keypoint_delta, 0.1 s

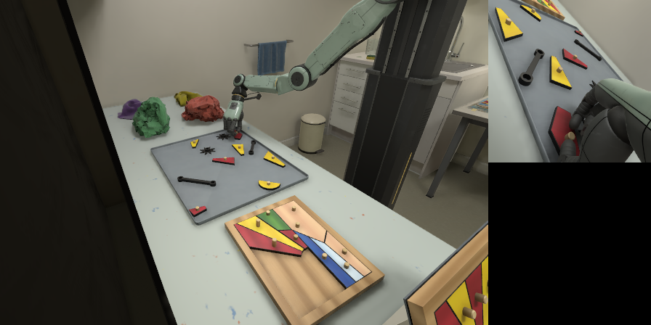R -51 554 1167, -2 100 -3, -40 -4 -92, 9, tips 22 36 128, 23 77 131, 8 52 89, -13 48 80. Base. Camera 566, -1 53 85, 100 2 0

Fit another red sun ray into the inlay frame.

R500500500498500494503500506t500503500i500496500m500500499r500500499 B500500500
